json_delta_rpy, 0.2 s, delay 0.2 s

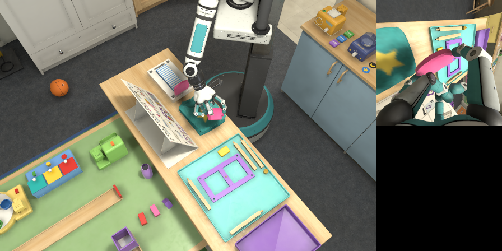R 105 592 179, -48 40 -78, 34 91 25, 39, tips 0 28 101, 51 -17 147, 16 22 108, -16 22 108, -52 -16 147. Base. Camera 32 1398 1518, 12 -47 -87, -98 -19 -3

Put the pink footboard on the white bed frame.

{"arm": {"position": {"x": 14.5, "y": -27.6, "z": 2.1}, "rotation": {"roll": -4.1, "pitch": 3.6, "yaw": -6.0}}}
